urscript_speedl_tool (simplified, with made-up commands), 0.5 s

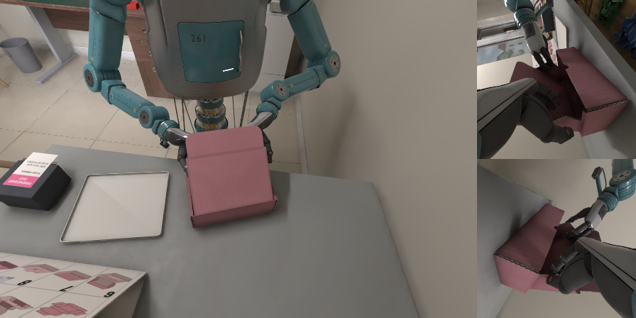R -94 493 354, 18 25 -95, 98 -16 14, 0, tips 14 33 123, 21 45 124, 4 47 124. L 81 482 392, 26 48 -84, 91 16 37, 51, tips 16 -11 124, 22 -77 126, 4 -78 126. Base. Camera 1333, 4 77 63, 100 -5 0

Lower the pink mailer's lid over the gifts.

right: speedl(in_tool([0.000, 0.000, 0.000, 0.00, 0.00, 0.00]), a=5)
right: rq_move(255)
right: set_thumb([0.000, 0.000, 0.000])
right: set_index([0.000, 0.000, 0.000])
right: set_middle([0.000, 0.000, 0.000])
left: speedl(in_tool([0.000, 0.000, 0.000, 0.00, 0.00, 0.00]), a=5)
left: rq_move(0)
left: set_thumb([-0.001, 0.029, 0.001])
left: set_index([-0.001, -0.043, -0.001])
left: set_middle([0.002, -0.046, 0.001])
set_base([0.000, 0.000, 0.000])
